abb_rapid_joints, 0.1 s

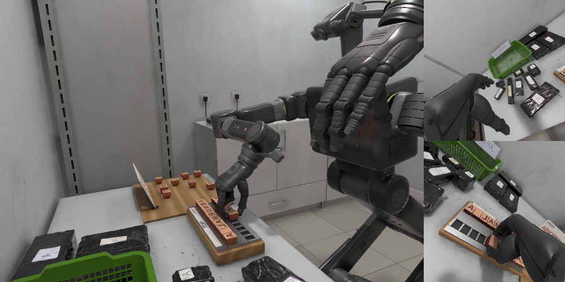R joints 90 13 -89 103 44 -92 91, 507 34 61, 0 0 -100, 100 -5 0, 14, tips 15 27 124, 15 66 125, 6 45 62, -10 43 56, -22 42 50. L joints 120 71 -73 97 85 -92 26, 498 398 336, 0 0 -100, -100 0 0, 96, tips 15 12 123, 21 -106 124, 4 -106 125, -13 -107 122, -28 -104 102. Torso joints 184. Base. Camera 808 664 415, -36 -91 -21, -92 38 -5
T_ROB_R: MoveAbsJ [90.0,13.5,-88.7,102.6,44.0,-91.9,90.6], vmax, fine, tool0;
T_ROB_R: g_MoveTo 13.8;
T_ROB_R: Set_thumb [15.1,27.1,124.0];
T_ROB_R: Set_index [15.4,66.3,125.4];
T_ROB_R: Set_middle [6.5,45.3,62.4];
T_ROB_R: Set_ring [-10.1,43.1,55.8];
T_ROB_R: Set_little [-22.0,42.1,50.5];
T_ROB_L: MoveAbsJ [120.1,70.5,-73.2,97.4,84.8,-92.2,26.0], vmax, fine, tool0;
T_ROB_L: g_MoveTo 96.0;
T_ROB_L: Set_thumb [15.1,12.0,123.1];
T_ROB_L: Set_index [21.1,-105.7,124.2];
T_ROB_L: Set_middle [4.0,-106.2,125.3];
T_ROB_L: Set_ring [-12.5,-106.9,121.6];
T_ROB_L: Set_little [-28.1,-104.4,102.2];
Set_torso [184.2];
Set_base [0.0,0.0,0.0];

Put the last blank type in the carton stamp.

T_ROB_R: MoveAbsJ [90.2,13.5,-89.7,102.5,43.9,-91.1,91.3], vmax, fine, tool0;
T_ROB_R: g_MoveTo 15.1;
T_ROB_R: Set_thumb [15.1,25.5,124.0];
T_ROB_R: Set_index [16.1,67.0,125.4];
T_ROB_R: Set_middle [6.5,44.6,62.9];
T_ROB_R: Set_ring [-10.2,43.3,55.7];
T_ROB_R: Set_little [-21.7,42.1,50.4];
T_ROB_L: MoveAbsJ [120.2,70.5,-73.2,97.3,84.9,-92.3,26.0], vmax, fine, tool0;
Set_base [-0.1,-0.1,0.0];
